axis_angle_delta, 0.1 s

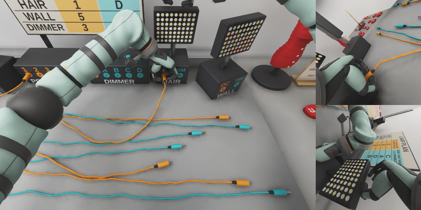R 716 -55 1046, 56 -16 -81, 27 96 0, 12, tips 15 22 90, 14 57 92, 5 37 63. L 641 -25 837, 1 -1 -100, -1 100 -1, 8, tips 19 -24 89, 16 -52 91, 6 -38 53. Base. Head 0 34. Camera 244 -1 1205, 61 0 -79, 0 -100 0

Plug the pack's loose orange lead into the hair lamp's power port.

right position: 0.0 0.0 0.0; rotation: 0.02 0.99 -0.11 0.1; gripper: 1.2; thumb: 0.0 0.0 0.1; index: 0.0 0.0 0.0; middle: 0.0 0.0 0.0
left position: -0.8 0.1 1.7; rotation: 0.02 0.89 0.46 0.1; gripper: 0.8; thumb: 0.0 -0.1 0.0; index: 0.0 0.0 0.0; middle: 0.0 0.0 0.0
base: 0.0 0.0 0.0
head: -0.2 -0.2
